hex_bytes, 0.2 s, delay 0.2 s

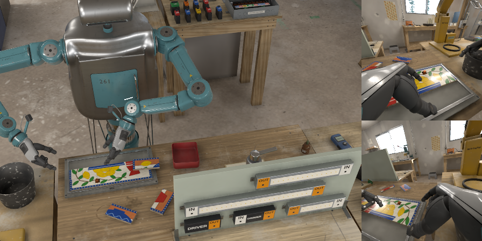R -518 1278 1200, 76 64 15, 19 0 -98, 49, tips 14 3 124, 15 91 126, 6 43 74. L -320 1312 1263, -64 77 -3, -15 -9 98, 49, tips 15 -3 125, 15 -91 125, 6 -43 75. Base. Camera 1381, 0 67 75, 100 1 0

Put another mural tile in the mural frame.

8008008008008008007C380080080080080080080080080066A77069F8158608617D8800800800800800800800800800800800800
